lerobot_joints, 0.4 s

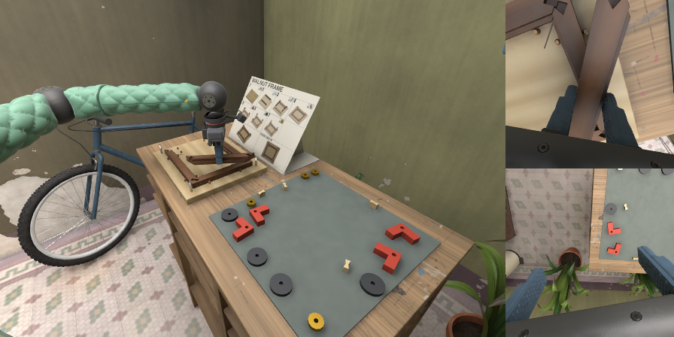R joints 125 60 -92 98 -67 115 -137, 678 -418 485, 0 0 -100, 0 100 0, 110. L joints 88 49 -86 107 -90 92 9, 761 226 99, 0 -1 -100, -74 -67 1, 31. Torso joints 610. Base. Camera 284 -330 519, 64 55 -54, 64 -77 -3
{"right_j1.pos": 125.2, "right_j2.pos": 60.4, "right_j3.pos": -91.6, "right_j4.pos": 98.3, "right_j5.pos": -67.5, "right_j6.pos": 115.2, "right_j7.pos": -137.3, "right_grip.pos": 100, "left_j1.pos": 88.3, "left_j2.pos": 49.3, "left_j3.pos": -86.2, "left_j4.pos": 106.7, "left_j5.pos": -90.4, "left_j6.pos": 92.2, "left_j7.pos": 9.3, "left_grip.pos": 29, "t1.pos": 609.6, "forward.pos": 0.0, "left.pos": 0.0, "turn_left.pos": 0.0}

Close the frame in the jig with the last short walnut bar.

{"right_j1.pos": 125.1, "right_j2.pos": 60.5, "right_j3.pos": -91.7, "right_j4.pos": 98.3, "right_j5.pos": -67.5, "right_j6.pos": 115.2, "right_j7.pos": -137.3, "right_grip.pos": 100, "left_j1.pos": 87.4, "left_j2.pos": 55.9, "left_j3.pos": -84.9, "left_j4.pos": 99.8, "left_j5.pos": -91.2, "left_j6.pos": 92.9, "left_j7.pos": 17.3, "left_grip.pos": 0, "t1.pos": 608.6, "forward.pos": 0.0, "left.pos": 0.0, "turn_left.pos": 0.0}
